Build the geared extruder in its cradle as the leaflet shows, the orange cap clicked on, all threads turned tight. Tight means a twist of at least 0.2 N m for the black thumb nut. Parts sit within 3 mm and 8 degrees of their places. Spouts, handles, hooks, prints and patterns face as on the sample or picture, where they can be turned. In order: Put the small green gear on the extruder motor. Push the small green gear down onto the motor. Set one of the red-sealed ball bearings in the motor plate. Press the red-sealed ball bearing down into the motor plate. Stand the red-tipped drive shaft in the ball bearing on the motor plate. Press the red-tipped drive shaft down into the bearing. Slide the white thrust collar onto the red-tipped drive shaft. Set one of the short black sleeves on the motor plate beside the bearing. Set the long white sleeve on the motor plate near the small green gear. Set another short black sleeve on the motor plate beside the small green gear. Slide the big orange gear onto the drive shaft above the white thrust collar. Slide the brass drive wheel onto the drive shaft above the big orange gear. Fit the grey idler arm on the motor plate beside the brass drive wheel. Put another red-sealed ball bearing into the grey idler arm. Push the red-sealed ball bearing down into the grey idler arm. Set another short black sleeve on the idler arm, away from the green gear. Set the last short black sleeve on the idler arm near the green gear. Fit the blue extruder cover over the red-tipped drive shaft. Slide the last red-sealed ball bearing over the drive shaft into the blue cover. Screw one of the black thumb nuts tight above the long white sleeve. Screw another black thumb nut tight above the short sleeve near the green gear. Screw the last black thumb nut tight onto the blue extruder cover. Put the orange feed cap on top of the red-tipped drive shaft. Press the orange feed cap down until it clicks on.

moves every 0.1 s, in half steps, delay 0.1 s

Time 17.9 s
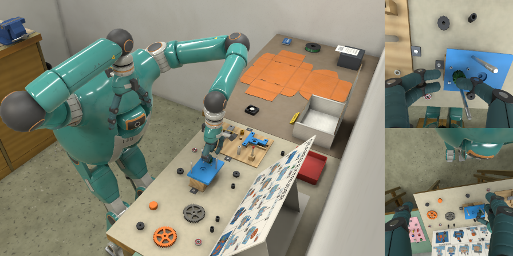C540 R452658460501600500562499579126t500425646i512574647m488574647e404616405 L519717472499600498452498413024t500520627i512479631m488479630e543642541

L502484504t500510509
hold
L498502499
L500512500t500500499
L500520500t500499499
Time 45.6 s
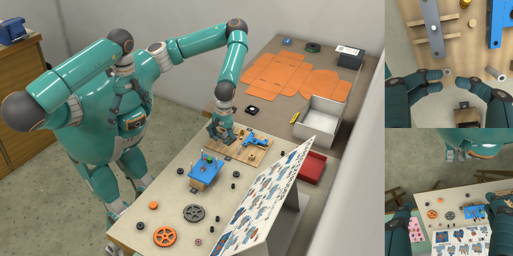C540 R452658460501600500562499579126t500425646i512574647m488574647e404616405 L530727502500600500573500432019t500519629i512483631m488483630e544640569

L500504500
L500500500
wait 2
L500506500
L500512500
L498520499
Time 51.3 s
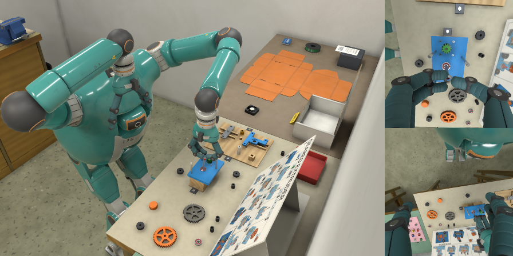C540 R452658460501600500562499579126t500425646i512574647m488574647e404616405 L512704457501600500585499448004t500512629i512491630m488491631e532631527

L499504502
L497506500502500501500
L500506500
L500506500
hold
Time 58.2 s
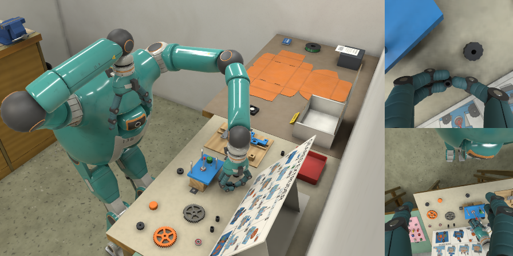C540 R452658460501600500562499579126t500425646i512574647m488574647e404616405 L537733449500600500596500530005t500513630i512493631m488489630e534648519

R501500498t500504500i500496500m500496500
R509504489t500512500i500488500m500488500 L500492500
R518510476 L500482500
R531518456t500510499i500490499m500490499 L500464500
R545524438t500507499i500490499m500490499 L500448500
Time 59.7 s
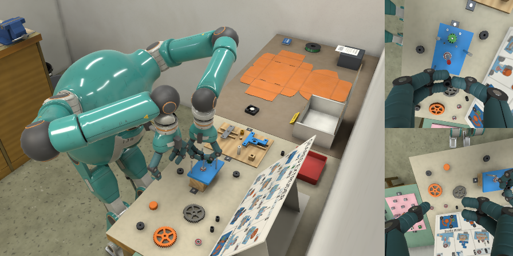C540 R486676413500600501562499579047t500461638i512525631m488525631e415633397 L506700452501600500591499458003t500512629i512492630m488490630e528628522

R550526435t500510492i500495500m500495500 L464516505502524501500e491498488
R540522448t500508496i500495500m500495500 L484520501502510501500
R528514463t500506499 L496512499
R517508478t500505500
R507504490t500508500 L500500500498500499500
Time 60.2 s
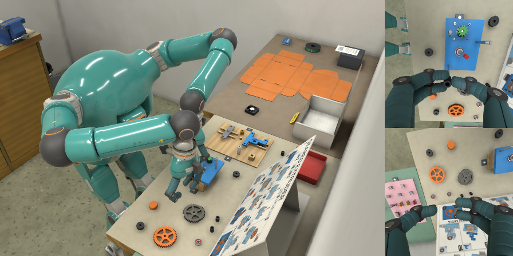C540 R495681400500600501562499579026t500474630i512518631m488518631e422637398 L501703453500600501585500448003t500512629i512492630m488490630e527628520

hold
Rt500505500
Rt500500499i500498500m500498500
Rt500502500i500499500m500499500
Rt500502499i500498499m500498499 L502504501502500501500
Rt500502500i500501500m500501500 L502506501
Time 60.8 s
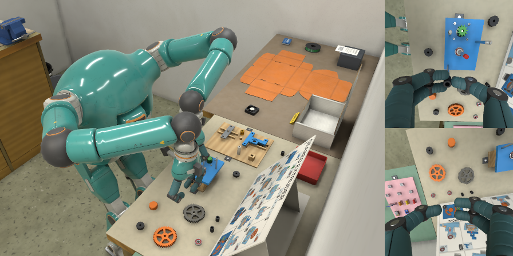C540 R496681400500600500562500579019t500481630i512516631m488516631e422638398 L501703453501600500585499448003t500512629i512492630m488490630e527628520

L502508501
L502508501
L500514500
L500522500
L500530500
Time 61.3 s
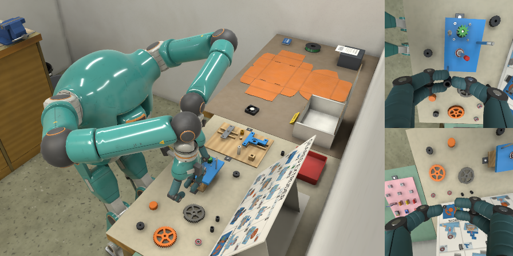C540 R496681400500600500562500579018t500482629i512517630m488517630e422637398 L501706453500600501585500448003t500512629i512492630m488490630e528630520

L500532500
L500530500
L500530500
L502532501
L502532501
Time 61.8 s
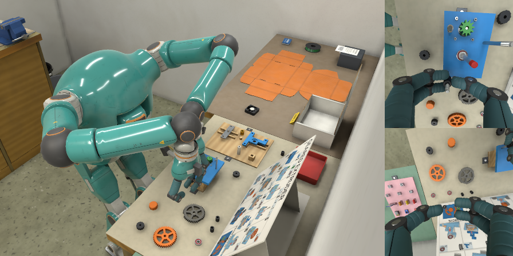C540 R496681400500600500562500579018t500482629i512517630m488517630e422637398 L501714453500600501585500448003t500512629i512492630m488490630e529634518

L500526500
L500518500
L500508500
hold
hold
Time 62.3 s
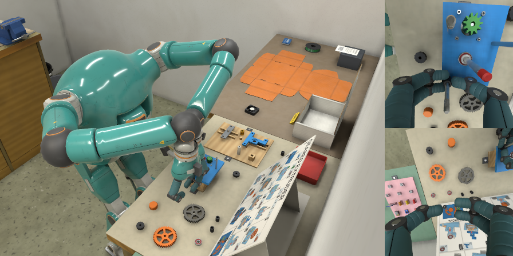C540 R496681400500600500562500579018t500482629i512517630m488517630e422637398 L501719453500600501585500448003t500512629i512492630m488490630e529636517

Lt500499500
Lt500500499m500501500
Lt500502500i500498500m500498500
Lt500503500i500497500m500497500
Lt500504500i500495500m500495500
Lt500505500i500492500m500494500
hold
L500500500t500502500
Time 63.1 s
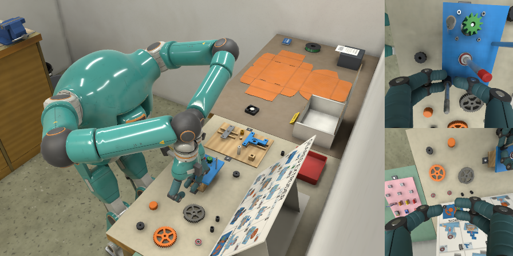C540 R496681400500600500562500579018t500482629i512517630m488517630e422638398 L501719453500600501585500448014t500517629i512486630m488485630e529636517

hold
hold
L500492500
L500476500
L500448500
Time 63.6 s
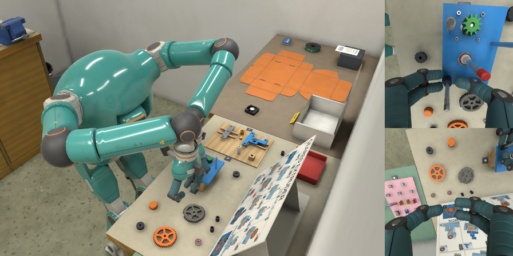C540 R496681400500600500562500579018t500482629i512517630m488517630e422638398 L501717453500600501585500448018t500518629i512483630m488483631e529635518

L499422502
L502404501
L505402504
L516420512502504501500
L533450526502512501500
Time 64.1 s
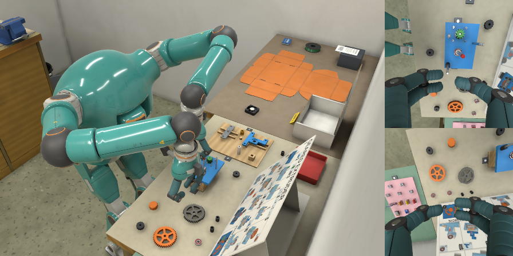C540 R495681400500600500562499579018t500482629i512517630m488517630e422637398 L502694454500600501585500447018t500518629i512483630m488483631e527626523

L551488542500518500500e527496553
L566522553500520500500e537510561
L572544557500522500500
L573554559500524500500
L573554559500524500500
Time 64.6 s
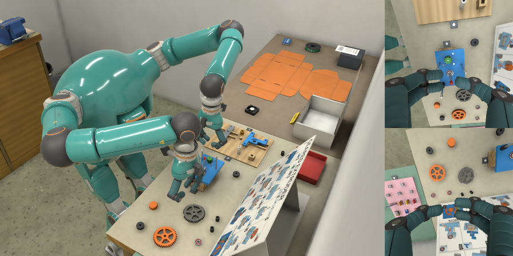C540 R496681400500600501562499579018t500482629i512517630m488517630e422637398 L519700468500600500573501431018t500518629i512483630m488483631e537630539

L573554559500524500500
L572552557498524499500
L573552556498524499500e519528560
Re500492503 L570550553500522500500
L561544549500520500500
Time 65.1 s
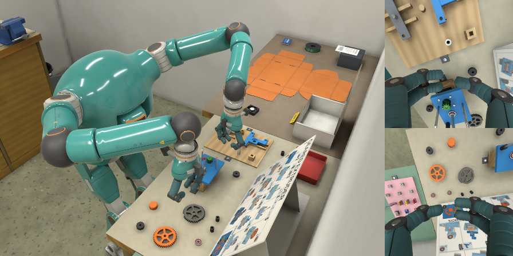C540 R495682400500600500562500579018t500482629i512517630m488517630e422637398 L539714484499600500556500417018t500518629i512483630m488483631e544638556

L545530537500514500500
L529524525501510498500
L517512511
hold
L502500501500500500500
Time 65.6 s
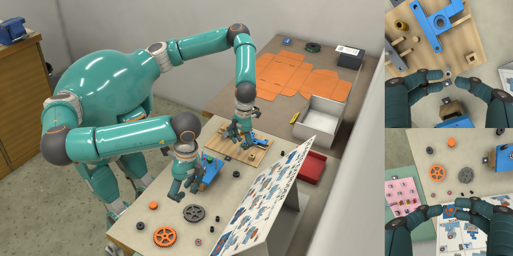C540 R496681400500600500562500579018t500482629i512517630m488517630e422637398 L546719490500600500549500413018t500518629i512483630m488483631e545641562

hold
hold
L500508500
L503518500
L503530500
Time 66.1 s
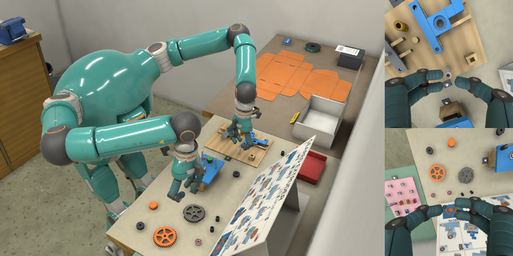C540 R496681400500600500562500579018t500482629i512517630m488517630e422636398 L546721490500600500549500413018t500518629i512483630m488483631e545642562

L500534500
L500528500
L500518500
hold
hold
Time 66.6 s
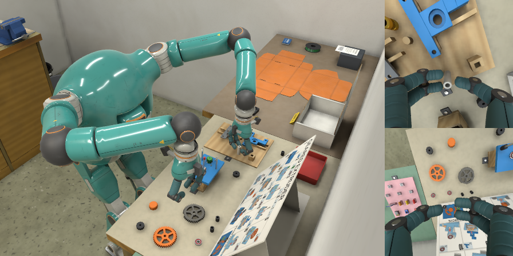C540 R496681400500600500562500579018t500482629i512517630m488517630e422636398 L547727490500600500549500413018t500518629i512483630m488483631e546645561

L500500500
hold
Lt500494500i500504500m500504500
L500502500m500505500
Lt500494500i500505500m500505500
Lt500496500i500505500m500505500
Lt500497500i500505500m500505500
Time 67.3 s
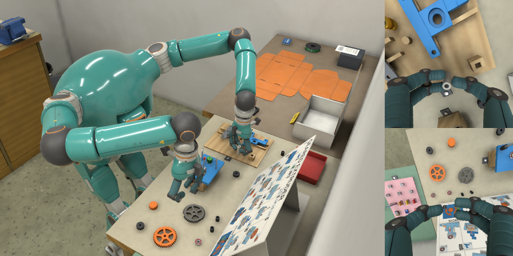C540 R496681400500600500562500579018t500482629i512517630m488517630e422636398 L547727490500600500549500413007t500512629i512488630m488488631e546645561

Lt500502500i500505500m500505500
Li500505500m500499500
Li500505500
Lt500498499i500499500m500502499
Lt500497499i500499499
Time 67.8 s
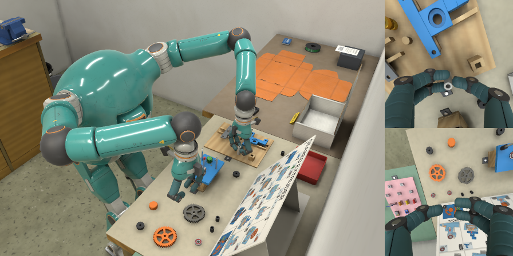C540 R496681400500600500562500579018t500482629i512517630m488517630e422637398 L547727490500600500549500413005t500514630i512494631m488489631e546645561

Li500499499
Li500501499
L500492500
L500480500t500498499
L497460498
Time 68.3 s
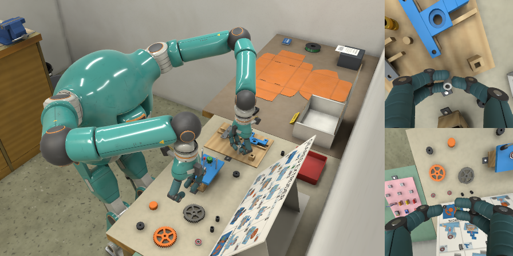C540 R496681400500600500562500579018t500482629i512517630m488517630e422637398 L547725490500600500549500413004t500512629i512493630m488491631e546644561

L493446492500502500500
L479436474500508500500
L464434452500512500500
L450440434500516500500e485468441
L442448425500518500500
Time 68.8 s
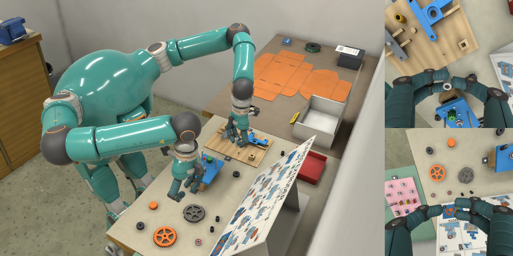C540 R496681400500600500562500579018t500482629i512517630m488517630e422637398 L539709481500600500541500409003t500512629i512493630m488491631e543638554

L438450423500518500500
L438450423500518500500
L445462430500518500500
L453472439500516500500m500503498
L469490459500510500500
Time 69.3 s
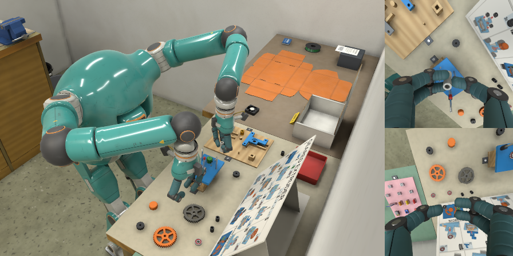C540 R495681400500600500562500579018t500482629i512517630m488517630e422637398 L524698461500600500526500403003t500512629i512493630m488491631e537633534

L481504475500506500500
L493506490
hold
hold
L500504500499500504500
L502506501501500506500
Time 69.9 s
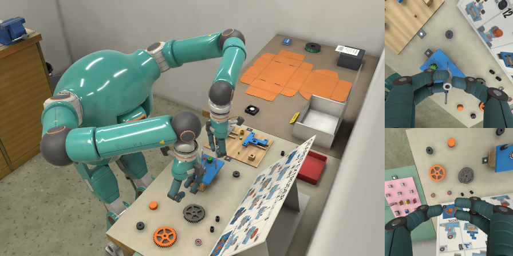C540 R496681400500600500562500579018t500482629i512517630m488517630e422637398 L522698458500600500523500403003t500512629i512493630m488491630e536634531

L503508500501500506500
L501510498
L500516500
L502520501502500501500
L502526501e501506496
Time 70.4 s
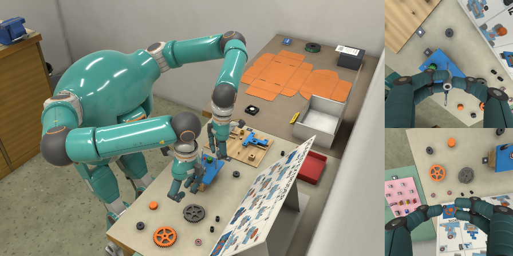C540 R496681400500600500562500579018t500482629i512517630m488517630e422637398 L522702458496600500523501403003t500512629i512493630m488491630e537637530

L500532500i500500501
L500534500
L499534502
L500530500
L500532500
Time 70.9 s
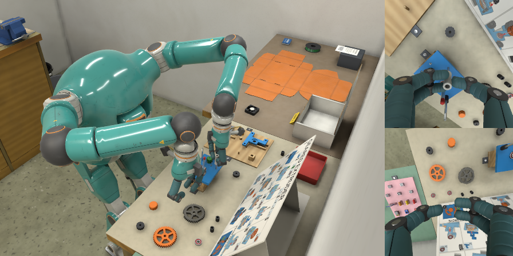C540 R496681400500600500562500579018t500482629i512517630m488517630e422637398 L522710458496600501523502403003t500512629i512492631m488491630e538640529

L500526500
L500518500
L500510500
hold
hold
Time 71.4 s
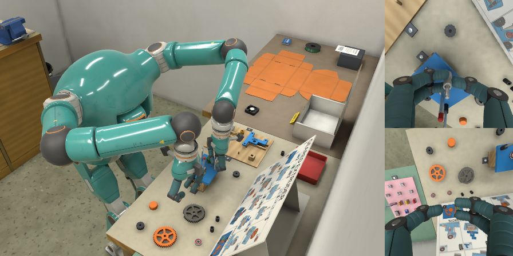C540 R496681400500600500562500579018t500482629i512517630m488517630e422636398 L522715458496600501523502403003t500512629i512492631m488491630e538642529

Li500501499m500502499
Lt500499500i500501500m500501500
Lt500501500i500499500m500499500
Lt500502500i500497500m500498500
Lt500504500i500496500m500496500
Lt500505500i500495500m500495500
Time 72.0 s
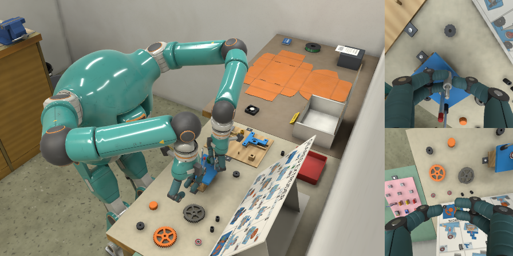C540 R496681400500600500562500579018t500482629i512517630m488517630e422637398 L522715458496600501523502403007t500514629i512490631m488489631e538642529

Lt500505500i500492500m500494500
Lt500503500i500494500
Lt500501500
hold
L500498500
L500482500
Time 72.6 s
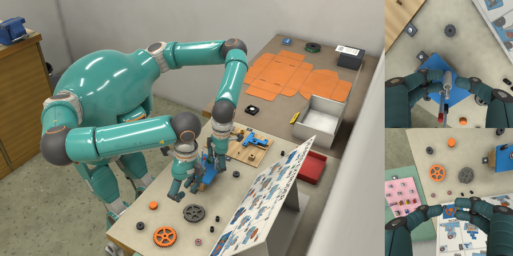C540 R496681400500600500562500579018t500482629i512517630m488517630e422637398 L522715458496600501523502403018t500518629i512483631m488483631e538642529

L502462501
L503434502
L509416504500502500500
L532432514498506499500
L556464525498512499500
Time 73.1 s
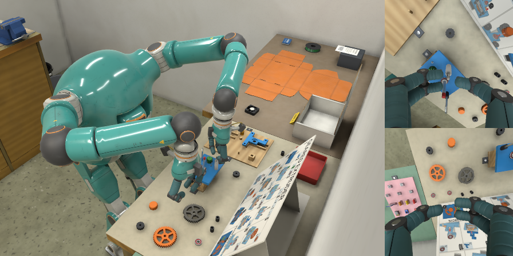C540 R495681400500600500562499579018t500482629i512517630m488517630e422636398 L524700459496600500522501402018t500518629i512483631m488483631e537635533

L577500534501516498500e515504539
L590528541501520498500
L594542542500522497500
L593542543500520497500
L593544543500520497500
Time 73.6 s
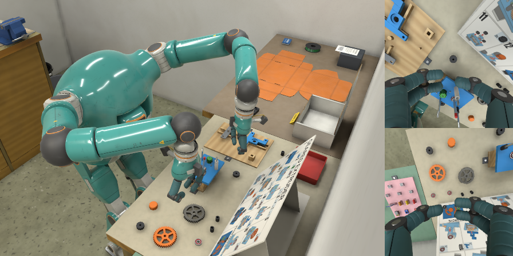C540 R496681400500600500562499579018t500482629i512517630m488517630e422637398 L546704469498600501505501400018t500518629i512483631m488483631e543641543

L594544542498520499500
L594544542498520499500
L591544542500520497500
L591544542500522497500e508526516
L592544540498522496500e506524512
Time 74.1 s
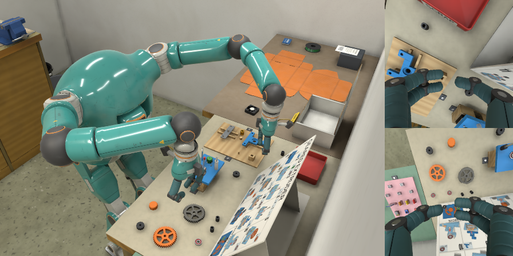C540 R496681400500600500562499579018t500482629i512517630m488517630e422637398 L571716481499600500487500401018t500518629i512483631m488483631e546649550

L585538537498518496500
L570534533500516497500
L549524522500512500500
L530514513500506500500
L514506505
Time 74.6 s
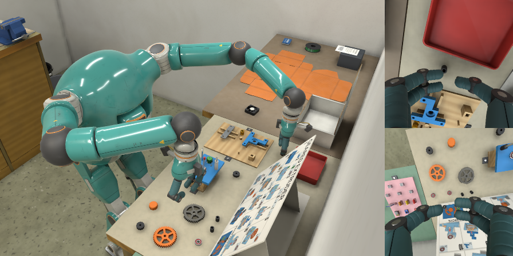C540 R496681400500600500562500579018t500482629i512517630m488517630e422637398 L589725489499600500472499404018t500518629i512483631m488483631e547656550

hold
hold
hold
hold
L497510500
L493520502500502500500
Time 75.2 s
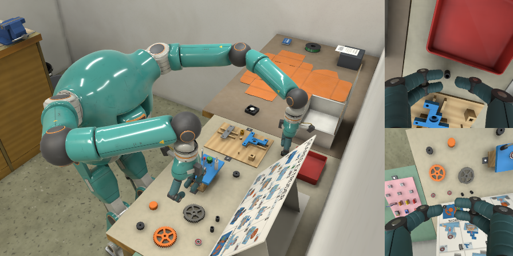C540 R496681400500600500562500579018t500482629i512517630m488517630e422637398 L590726490500600499472499404018t500518629i512483631m488483631e547656550

L493530502
L496532502
L497528500
L500520500501500498500
L500510500
